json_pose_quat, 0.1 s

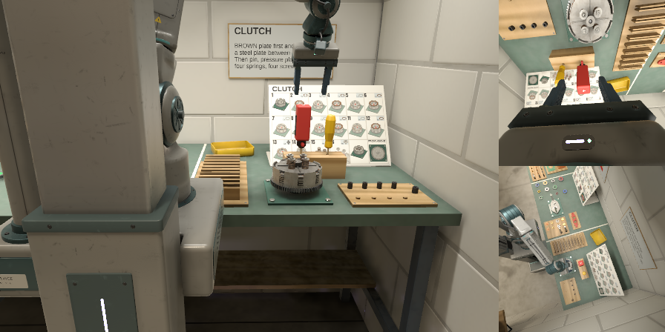R 392 -357 1061, 34 0 -94, 0 100 0, 64. Base. Camera -573 -177 1155, 95 -2 -31, -1 -100 1
{"arm": {"position": [0.392, -0.357, 1.061], "rotation": [0.174, -0.001, 0.985, 0.000], "gripper": 0.064}, "base": [0.000, 0.000, 0.000]}

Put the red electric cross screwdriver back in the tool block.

{"done": true}
